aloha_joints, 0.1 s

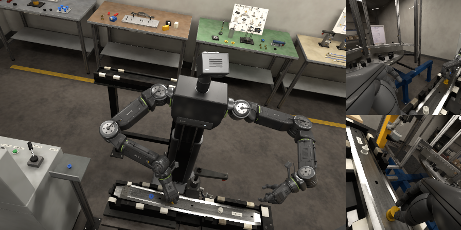R joints 68 43 -86 116 46 -51 50, 482 -35 172, 0 15 -99, 81 58 9, 7, tips 12 29 105, 19 49 106, 5 47 106, -8 36 48, -18 35 44. L joints 57 88 -55 100 141 -57 -18, 458 330 342, -14 -64 -76, -90 40 -17, 41, tips 13 -3 98, 13 -76 99, 5 -37 62, -8 -33 55, -18 -33 50. Torso joints 939. Base. Camera 978 -84 1287, -68 -3 -73, -16 98 11
[0.988, 1.541, -0.961, 1.742, 2.461, -0.988, -0.321, 0.50, 0.013, -0.003, 0.098, 0.013, -0.076, 0.099, 0.005, -0.037, 0.062, -0.008, -0.033, 0.055, -0.018, -0.033, 0.050, 1.193, 0.754, -1.501, 2.033, 0.800, -0.895, 0.864, 0.08, 0.012, 0.029, 0.105, 0.019, 0.049, 0.106, 0.005, 0.047, 0.106, -0.008, 0.036, 0.048, -0.018, 0.035, 0.044, 0.939, 0.000, 0.000, 0.000]

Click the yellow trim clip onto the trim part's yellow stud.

[0.988, 1.542, -0.962, 1.745, 2.461, -0.985, -0.320, 0.50, 0.012, -0.003, 0.098, 0.013, -0.076, 0.099, 0.005, -0.037, 0.063, -0.008, -0.034, 0.055, -0.017, -0.033, 0.050, 1.235, 0.849, -1.462, 2.094, 0.900, -0.895, 0.895, 0.26, 0.013, 0.023, 0.105, 0.020, 0.056, 0.105, 0.005, 0.056, 0.106, -0.008, 0.036, 0.051, -0.018, 0.035, 0.046, 0.939, 0.000, 0.000, 0.000]
